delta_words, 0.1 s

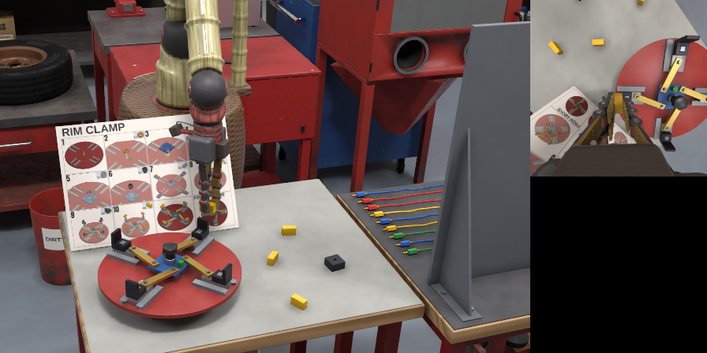R -92 884 1527, 1 100 0, -38 0 -93, 14. Base. Camera 1041, 2 47 88, 100 -4 0

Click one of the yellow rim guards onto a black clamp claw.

R left 11 down 11 near 2 cw 4 tipleft 1 close 6 B500500500
